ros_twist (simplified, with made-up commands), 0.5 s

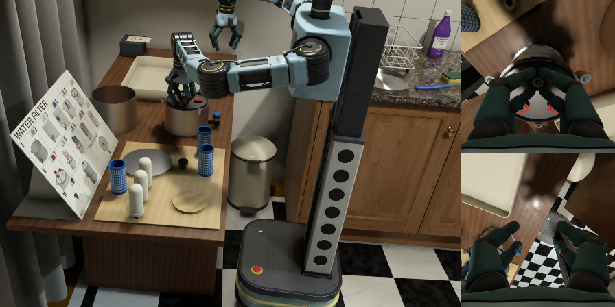R 379 -297 1041, 0 1 -100, -87 -49 -1, 55, tips 18 -36 131, 19 36 131, -19 36 131, -19 -36 131. L 488 6 924, 0 0 -100, 93 -37 0, 3, tips 19 8 131, 19 -11 131, -19 -12 131, -19 10 131. Base. Camera 193 1479 1681, 6 -84 -54, -99 -12 7

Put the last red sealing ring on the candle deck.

right_twist: {linear: {x: 0.000, y: 0.000, z: 0.000}, angular: {x: 0.00, y: 0.00, z: 0.00}}
right_gripper: {position: 0.056}
right_thumb: {thumb_x: 0.000, thumb_y: 0.000, thumb_z: 0.000}
right_index: {index_x: 0.000, index_y: 0.000, index_z: 0.000}
right_middle: {middle_x: 0.000, middle_y: 0.000, middle_z: 0.000}
right_ring: {ring_x: 0.000, ring_y: 0.000, ring_z: 0.000}
left_twist: {linear: {x: 0.001, y: -0.001, z: -0.001}, angular: {x: 0.00, y: 0.00, z: 0.00}}
left_gripper: {position: 0.013}
left_thumb: {thumb_x: 0.002, thumb_y: 0.017, thumb_z: 0.003}
left_index: {index_x: -0.002, index_y: -0.025, index_z: 0.006}
left_middle: {middle_x: -0.002, middle_y: -0.023, middle_z: 0.005}
left_ring: {ring_x: -0.002, ring_y: 0.023, ring_z: 0.006}
cmd_vel: {linear: {x: 0.000, y: 0.000}, angular: {z: 0.000}}
